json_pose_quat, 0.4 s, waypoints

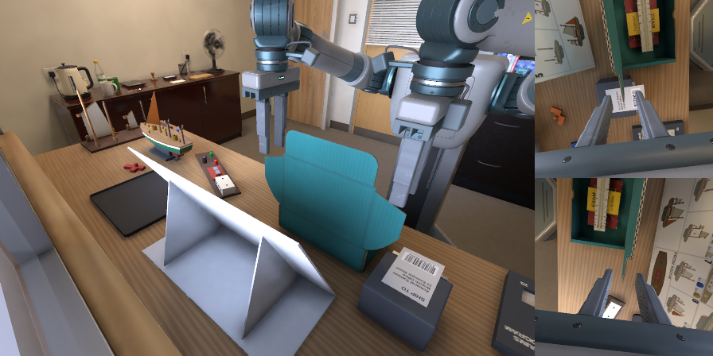R 753 -178 231, 1 0 -100, 100 -1 1, 40. L 754 119 232, 1 0 -100, -100 0 -1, 40. Base. Camera 1184 205 492, -63 -58 -52, -67 74 -1
{"right": {"position": [0.753, -0.178, 0.231], "rotation": [0.005, 0.709, 0.705, 0.003], "gripper": 0.040}, "left": {"position": [0.754, 0.119, 0.232], "rotation": [0.001, -0.705, 0.709, -0.002], "gripper": 0.040}, "base": [0.000, 0.000, 0.000]}

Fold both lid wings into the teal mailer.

{"right": {"position": [0.754, -0.179, 0.189], "rotation": [-0.001, 0.706, 0.708, 0.000], "gripper": 0.029}, "left": {"position": [0.753, 0.118, 0.189], "rotation": [0.001, -0.708, 0.706, -0.002], "gripper": 0.030}}
